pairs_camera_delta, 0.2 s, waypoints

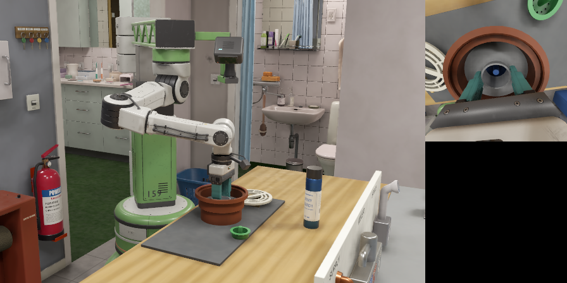R 28 186 1516, -1 97 22, -44 20 -88, 59. Base. Camera 591, 1 -97 -22

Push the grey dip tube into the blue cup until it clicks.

position x=-1 y=-1 z=+0 grip=+15 | base forward=+0 left=+0 turn_left=+0.0
